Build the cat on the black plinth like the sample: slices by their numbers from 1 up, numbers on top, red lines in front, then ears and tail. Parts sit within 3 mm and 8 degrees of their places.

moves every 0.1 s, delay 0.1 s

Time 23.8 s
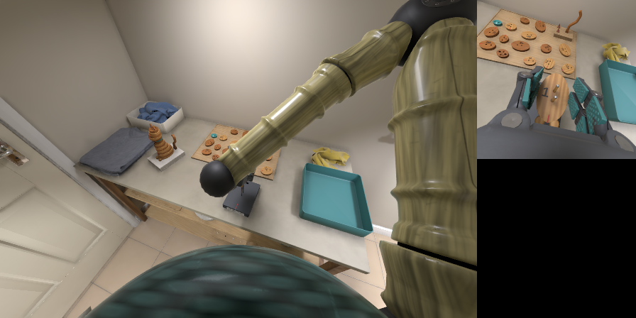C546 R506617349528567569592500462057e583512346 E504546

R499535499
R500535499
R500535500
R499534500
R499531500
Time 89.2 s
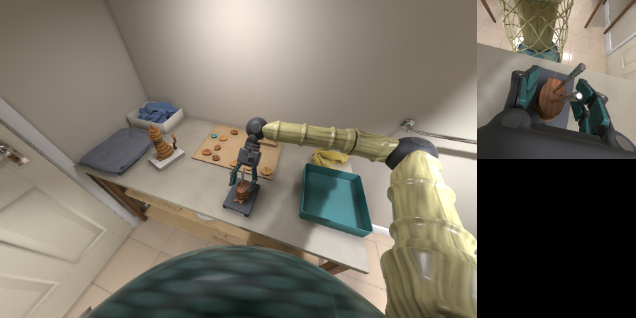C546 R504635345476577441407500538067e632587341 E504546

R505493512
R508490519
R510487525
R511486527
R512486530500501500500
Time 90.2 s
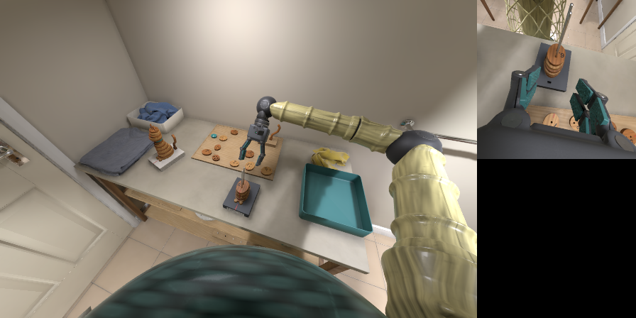C546 R514628376471576442410500544067e631582342 E504546

R501532533501507500500
R501529526501506500500
R500523518501504500500
R499516511501502500500
R499509505501501499500
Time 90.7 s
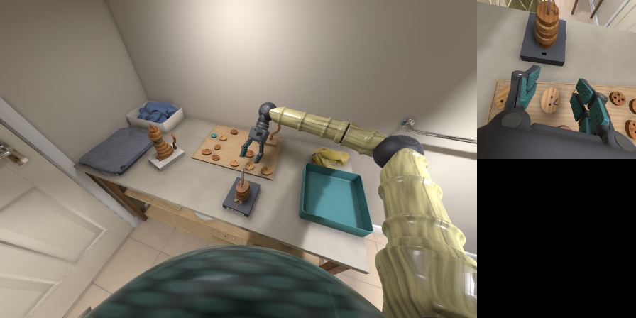C546 R515642390466576445415500553067e626588344 E504546

R499504501
hold
hold
R500500500
R500502500
R500507500
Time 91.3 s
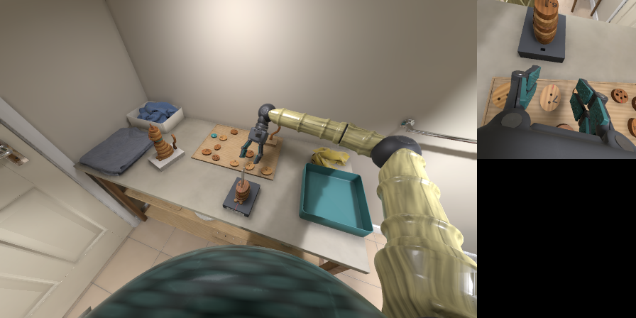C546 R514643391466577446415500553067e626589345 E504546

R500514500
R500521500
R500521500
R499516499
R499509499
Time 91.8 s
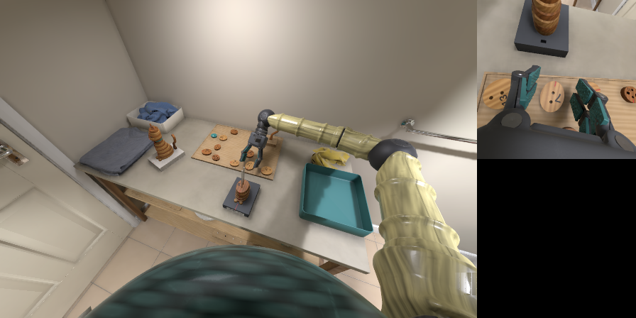C546 R515651391466577446415500553067e625593345 E504546

hold
hold
hold
R500500500500501500460
R500500500500500500460
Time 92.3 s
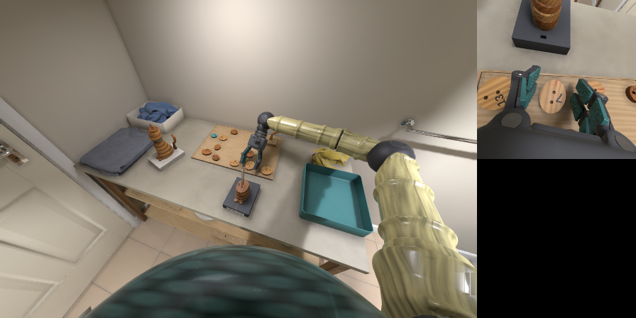C546 R514654391466577446415500553067e625594345 E504546

R500500500500500500460
R499500500500500500490
R500497500500500500490
R500493500500500500490
R500485500
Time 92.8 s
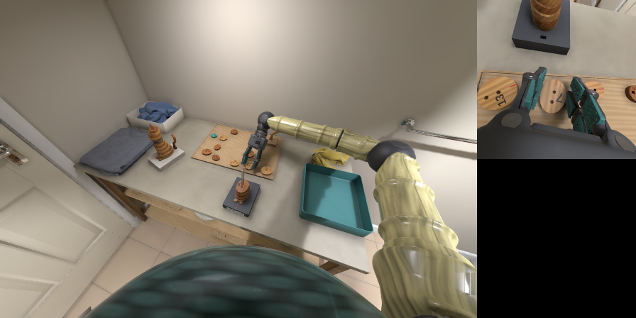C546 R515653391466577446416500554047e625594345 E504546

R499476499
R499466499
R499457498500499500500
R499452497e504482499
R499451495
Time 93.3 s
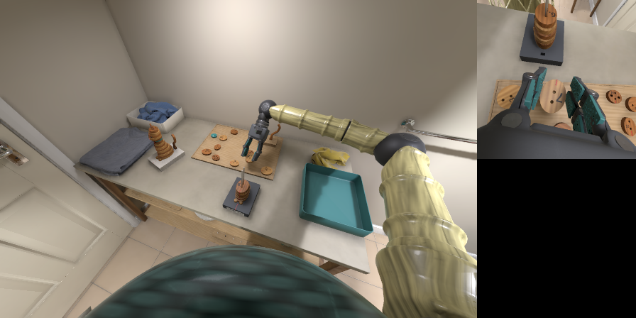C546 R514636391466577446415500553047e626586345 E504546

R498451492499498500500
R497451490
R495452486500498500500
R495454481500497500500
R494458474499496500500
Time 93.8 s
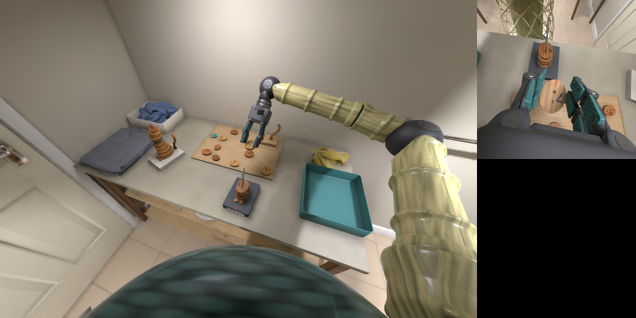C546 R513610385468577445414500551047e628575344 E504546

R492464468499496500500
R491474461499495500500
R489485455499494501500
R488498453499495501500
R488508454499496500500e505506497
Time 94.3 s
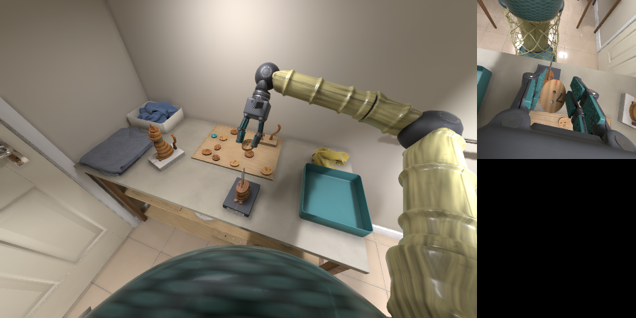C546 R509595364472577443410500543047e630566343 E504546

R490514459499496500500e504509498
R492515467e502510499
R494513477499498500500
R496510485
R498506492
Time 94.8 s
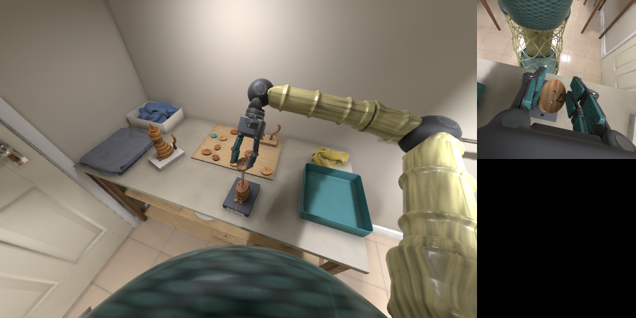C546 R504602346476577440407500538047e632569342 E504546

hold
hold
hold
hold
R499501500
R499502500
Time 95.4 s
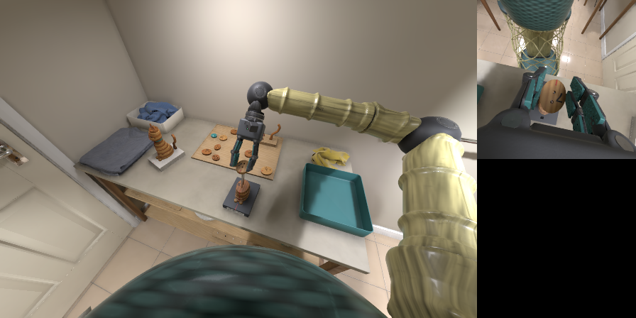C546 R504603345476576440407500538047e632570341 E504546

R500503500
R500504500
R500505500
R499506500
R499506500
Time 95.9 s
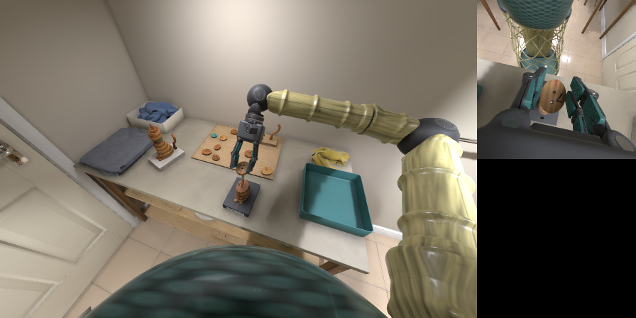C546 R504605345476576440407500538047e632571341 E504546

R500505500
R500505500501501500500
R500505499
R500505499500500500500
R499506500
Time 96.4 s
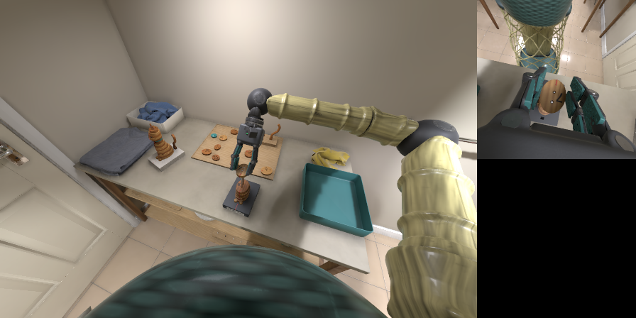C546 R504608345475577441408500539047e632572341 E504546

R499506500
R500504500
hold
hold
R499503500
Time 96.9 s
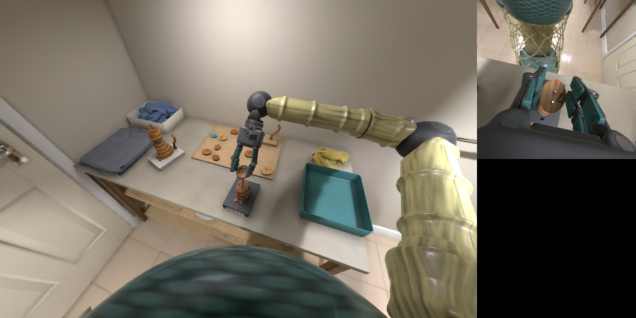C546 R504610345475577441408500538047e632574341 E504546

R499508500
R500515500
R500522500
R500529500
R499532500
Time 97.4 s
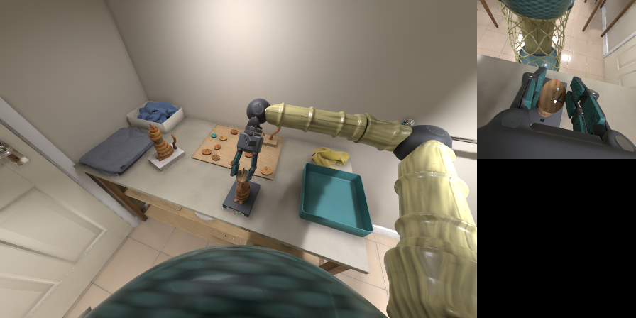C546 R504618345475576440408500538047e632577341 E504546

R500530500
R500525500e500515499
R500518500
R499511499
hold
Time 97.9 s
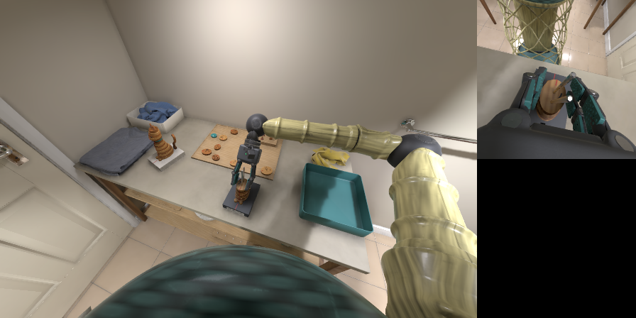C546 R504631345475576440408500539047e632584341 E504546

R500501500
R500500500
hold
R500500500500500500518
hold
hold
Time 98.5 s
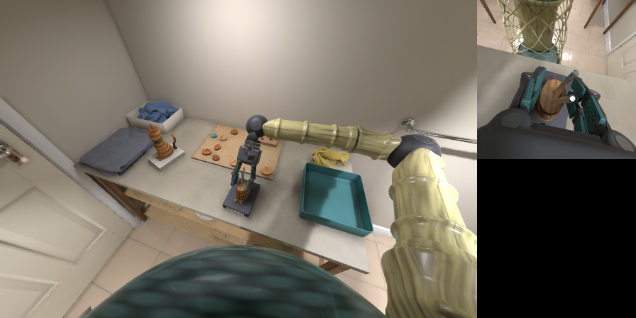C546 R504632345475577441408500539059e632585341 E504546

hold
hold
R501498504
R503495509
R507491517
R510488523
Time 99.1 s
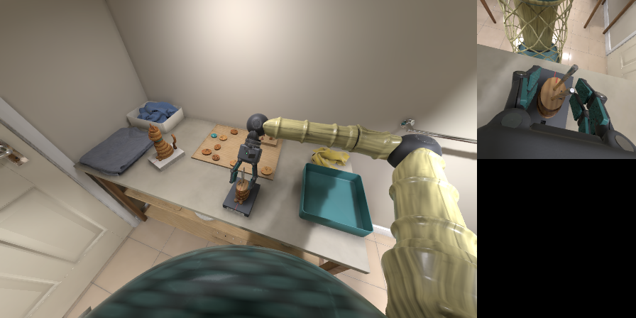C546 R505631347475577441408500539065e633584341 E504546

R511485527
R511485529500501500500
R507487532500506500500
R500490536500512500500
R486496538500518500500
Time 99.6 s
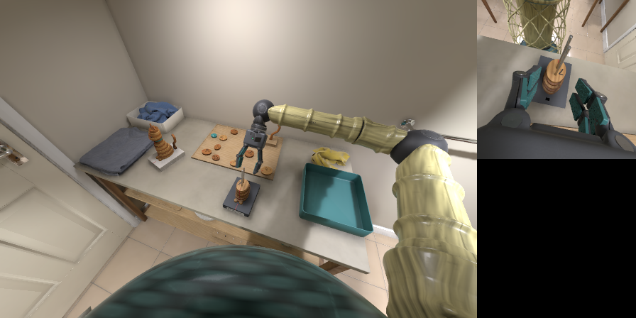C546 R510624362473576442409500542065e633580341 E504546

R472503539501523500500e490502507
R464508538501526500500e485505510
R462510537500527500500e486504509
R461511536501526500500e484502510
R460512535501526500500e482501511
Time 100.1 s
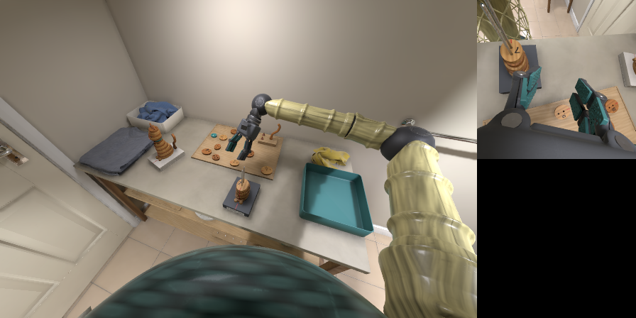C546 R496626383452576457434501575065e626581345 E504546

R458514533501525500500
R458514533501525501500
R459514533501525501500
R459515532501524500500
R459516531501523500500
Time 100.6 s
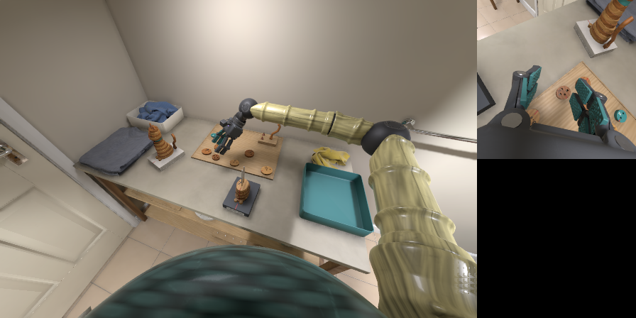C546 R474632402438576483475501597065e614580352 E504546

R461517530501522500500
R466516526502519501500
R473513521502516501500
R482510514501511500500
R489506508501506500500
